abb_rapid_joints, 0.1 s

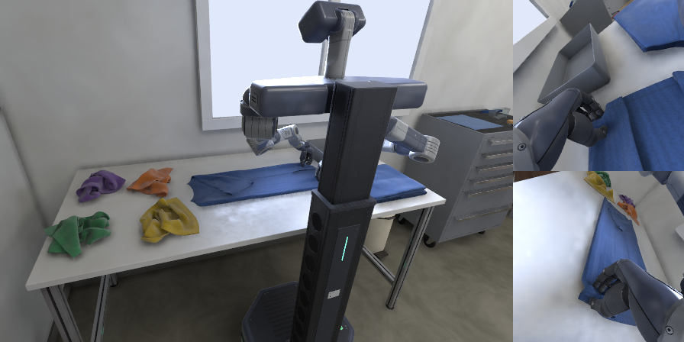R joints 97 61 -116 107 90 -59 -71, 312 -236 819, 1 1 -100, 22 98 1, 18, tips 15 29 125, 21 62 125, 4 61 125, -13 59 122, -28 63 109. L joints -25 59 -52 30 67 -47 -39, 516 -238 818, 1 -3 -100, -23 97 -3, 20, tips 16 -30 124, 21 -65 125, 4 -64 125, -12 -62 122, -28 -66 110. Torso joints 602. Base. Camera -720 511 1491, 83 -31 -46, -33 -94 4
T_ROB_R: MoveAbsJ [96.8,60.8,-116.4,106.5,89.7,-58.9,-70.8], vmax, fine, tool0;
T_ROB_R: g_MoveTo 17.6;
T_ROB_R: Set_thumb [14.8,29.3,124.6];
T_ROB_R: Set_index [20.8,62.2,125.3];
T_ROB_R: Set_middle [3.9,61.4,125.2];
T_ROB_R: Set_ring [-12.7,59.0,122.1];
T_ROB_R: Set_little [-28.1,63.1,109.4];
T_ROB_L: MoveAbsJ [-25.1,59.3,-51.8,30.4,66.7,-47.0,-39.2], vmax, fine, tool0;
T_ROB_L: g_MoveTo 19.5;
T_ROB_L: Set_thumb [15.6,-30.4,123.8];
T_ROB_L: Set_index [21.4,-65.4,125.4];
T_ROB_L: Set_middle [4.5,-64.4,124.8];
T_ROB_L: Set_ring [-12.4,-62.0,121.7];
T_ROB_L: Set_little [-27.9,-66.0,109.7];
Set_torso [602.1];
Set_base [0.0,0.0,0.0];

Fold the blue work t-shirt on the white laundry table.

T_ROB_R: MoveAbsJ [96.7,60.4,-116.5,106.1,89.9,-58.8,-71.2], vmax, fine, tool0;
T_ROB_R: g_MoveTo 0.0;
T_ROB_R: Set_thumb [14.8,34.6,124.6];
T_ROB_R: Set_index [20.8,57.2,125.3];
T_ROB_R: Set_middle [3.9,56.4,125.2];
T_ROB_R: Set_ring [-12.7,53.0,121.6];
T_ROB_R: Set_little [-27.5,57.2,109.4];
T_ROB_L: MoveAbsJ [-25.2,59.2,-51.8,29.8,66.9,-46.9,-39.8], vmax, fine, tool0;
T_ROB_L: g_MoveTo 13.8;
T_ROB_L: Set_thumb [14.7,-32.2,124.3];
T_ROB_L: Set_index [21.4,-60.3,125.4];
T_ROB_L: Set_middle [3.9,-60.4,125.3];
T_ROB_L: Set_ring [-12.4,-57.0,121.7];
T_ROB_L: Set_little [-27.9,-60.0,109.1];
Set_base [-0.1,0.1,0.0];
